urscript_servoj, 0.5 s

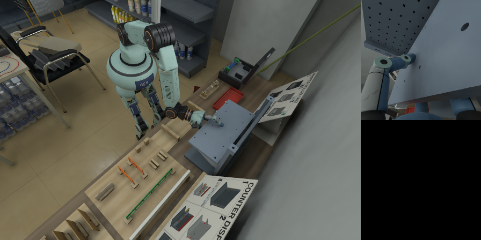R joints 9 52 105 143 77 10, 661 43 158, 89 46 -3, -3 -1 -100, 6, tips 0 -18 145, 6 5 146, -4 5 147. Torso joints 276. Base. Camera 872 -450 898, -40 41 -82, 65 75 5
servoj([0.1488, 0.9106, 1.8355, 2.4990, 1.3397, 0.1795])
rq_move(245)
set_thumb([0.000, -0.018, 0.145])
set_index([0.006, 0.005, 0.146])
set_middle([-0.004, 0.005, 0.147])
set_torso([0.276])
set_base([0.000, 0.000, 0.0000])

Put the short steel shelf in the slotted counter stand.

servoj([0.1491, 0.9113, 1.8365, 2.4994, 1.3417, 0.1786])
rq_move(183)
set_thumb([0.000, -0.036, 0.146])
set_index([0.024, 0.015, 0.146])
set_middle([-0.025, 0.016, 0.146])
set_base([0.000, 0.000, 0.0001])
